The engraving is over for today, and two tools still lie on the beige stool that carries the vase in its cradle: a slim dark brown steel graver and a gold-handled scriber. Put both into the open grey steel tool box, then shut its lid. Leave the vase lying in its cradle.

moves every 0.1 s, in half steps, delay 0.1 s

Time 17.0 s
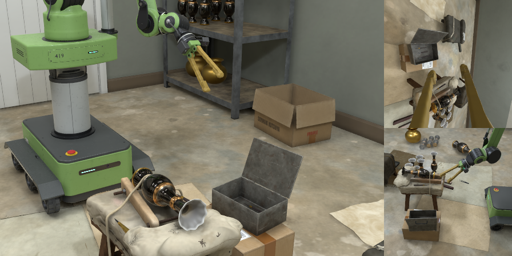C521 R520608640550565443553425461065e441452705

R445518407521532482500
R444516409521532482500
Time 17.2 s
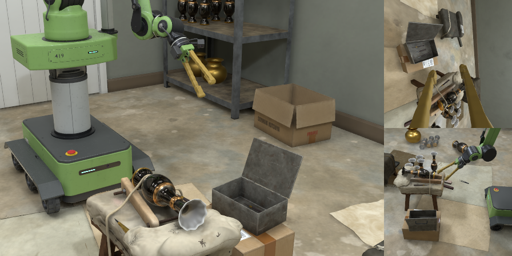C521 R513611627548567443539426446062e438453699

R438514409520532480500
R440516411520532480495
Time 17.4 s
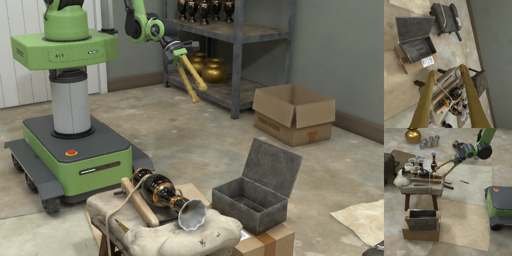C521 R506612617546568443527428435062e435454692

R440516411520532480500
R440516411518532479497
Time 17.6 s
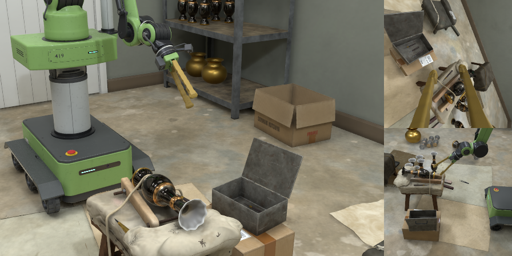C521 R500615607545569443513432427057e431456686

R440516411517532480500
R441516409517532480497
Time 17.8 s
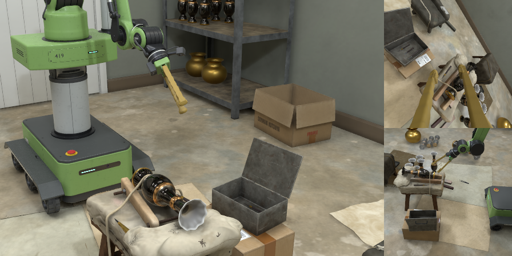C521 R493617597544570443499437422055e428458680

R443516408517532478500
R445516407517532478500
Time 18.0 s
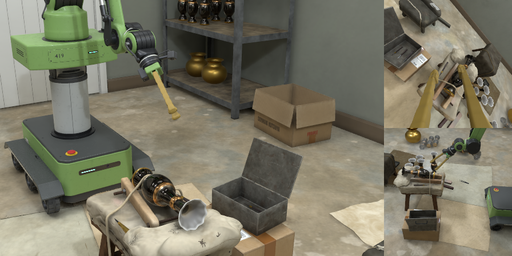C521 R487618587543570443485444419052e424460675

R447518406517532478500
R448516407517532475495
